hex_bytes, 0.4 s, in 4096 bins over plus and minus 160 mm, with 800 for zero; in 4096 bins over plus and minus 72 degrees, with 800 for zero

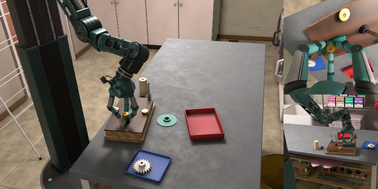R -111 653 939, 0 100 0, 92 0 40, 34, tips 0 -26 153, 21 12 153, -22 13 152. Base. Camera 747, -4 52 85, 100 7 0

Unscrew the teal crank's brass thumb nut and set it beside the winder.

8008017FA8008017B9D828008528007BF7D27FF83B7DF803800800800
